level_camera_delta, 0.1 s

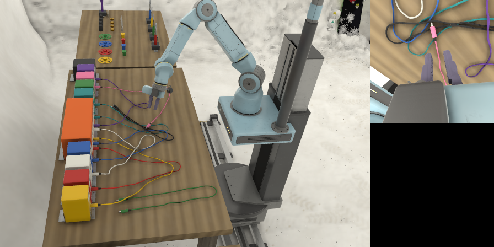R -73 1042 1439, -18 91 -38, -90 0 43, 21. Base. Camera 1138, 4 62 79, 100 -7 0

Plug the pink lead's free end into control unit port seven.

R497517491498500501500 B500500500
